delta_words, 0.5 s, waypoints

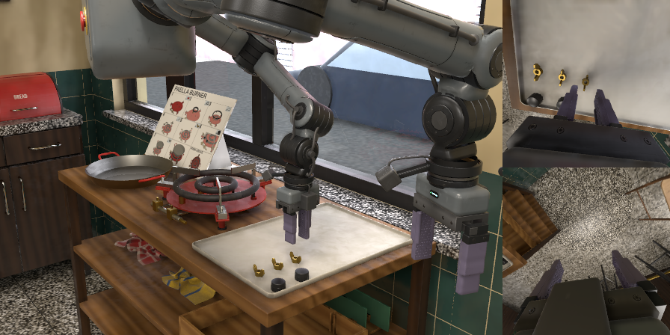R 260 367 716, 0 100 0, 30 0 -95, 94. L 104 560 1256, 0 100 0, 78 0 63, 33. Base. Camera 1484, 0 30 95, 100 1 0

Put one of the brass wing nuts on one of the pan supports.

R away 1 tipaway 0 L left 3 down 54 cw 2 B500500500
